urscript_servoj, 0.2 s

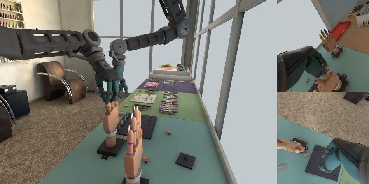R joints -1 51 -69 125 21 -76 50, 102 -155 197, -62 -19 -76, 70 32 -64, 13, tips 15 27 124, 15 66 125, 7 44 72, -10 40 66. L joints -10 23 -72 118 34 -94 -92, -10 0 233, 1 -2 -100, 98 21 1, 7, tips 15 -36 124, 25 -57 125, 6 -59 125, -10 -43 55. Torso joints 676. Camera -503 283 425, 72 -63 -28, -66 -75 2
servoj([-0.0214, 0.8847, -1.1972, 2.1878, 0.3580, -1.3304, 0.8693]) # right
rq_move(221) # right
set_thumb([0.015, 0.027, 0.124]) # right
set_index([0.015, 0.066, 0.125]) # right
set_middle([0.007, 0.044, 0.072]) # right
set_ring([-0.010, 0.040, 0.066]) # right
servoj([-0.1819, 0.4081, -1.2579, 2.0599, 0.5883, -1.6364, -1.6135]) # left
rq_move(237) # left
set_thumb([0.015, -0.036, 0.124]) # left
set_index([0.025, -0.057, 0.125]) # left
set_middle([0.006, -0.059, 0.125]) # left
set_ring([-0.010, -0.043, 0.055]) # left
set_torso([0.676])

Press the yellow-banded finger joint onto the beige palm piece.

servoj([-0.0561, 0.8940, -1.1501, 2.1026, 0.1603, -1.2304, 1.0338]) # right
rq_move(220) # right
set_middle([0.006, 0.044, 0.073]) # right
servoj([-0.1726, 0.3988, -1.2478, 2.0064, 0.5985, -1.6186, -1.6347]) # left
rq_move(255) # left
set_thumb([0.017, -0.048, 0.120]) # left
set_index([0.023, -0.050, 0.123]) # left
set_middle([0.006, -0.054, 0.123]) # left
set_ring([-0.010, -0.043, 0.056]) # left
